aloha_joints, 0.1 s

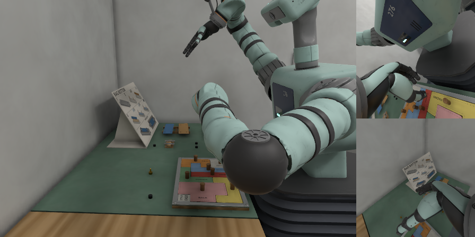R joints 152 75 -87 124 -114 115 -53, 405 -129 451, 52 50 -70, 39 -86 -33, 81, tips 13 -10 103, 18 89 104, 3 90 105. L joints 70 61 -53 135 139 -74 -27, 268 64 161, -10 -15 -98, 61 78 -18, 27, tips 13 -19 105, 20 -59 105, 5 -59 105. Torso joints 204. Base. Camera 396 784 433, 6 -97 -25, -100 -6 0
[1.218, 1.067, -0.931, 2.352, 2.427, -1.291, -0.477, 0.34, 0.013, -0.019, 0.105, 0.020, -0.059, 0.105, 0.005, -0.059, 0.105, 2.649, 1.314, -1.512, 2.166, -1.991, 2.004, -0.931, 1.00, 0.013, -0.010, 0.103, 0.018, 0.089, 0.104, 0.003, 0.090, 0.105, 0.204, 0.000, 0.000, 0.000]

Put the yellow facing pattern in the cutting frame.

done
